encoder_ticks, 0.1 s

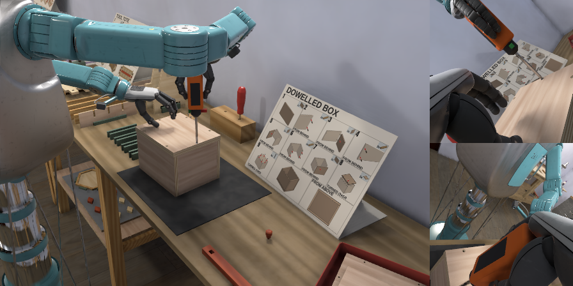R joints 74 88 -73 93 127 -98 -98, 296 -445 299, -6 2 -100, -27 96 3, 35, tips 5 22 123, 21 70 124, 6 73 126. L joints 54 -13 -91 74 12 -24 44, 337 -317 181, 17 -51 -84, -27 80 -54, 46, tips 16 -18 123, 21 -79 125, 4 -79 125. Torso joints 460. Base. Camera -672 -934 739, 80 35 -48, 41 -91 1
2887,3050,1220,3101,3496,927,935,35,5,22,123,21,70,124,6,73,126,2663,1899,1014,2884,2185,1776,2546,46,16,-18,123,21,-79,125,4,-79,125,460,0,0,2048

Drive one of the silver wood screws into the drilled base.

2871,3044,1205,3085,3488,942,920,19,19,58,111,20,52,119,5,52,120,2661,1893,1011,2865,2185,1784,2545,59,15,-6,124,21,-80,125,4,-79,125,459,0,0,2048
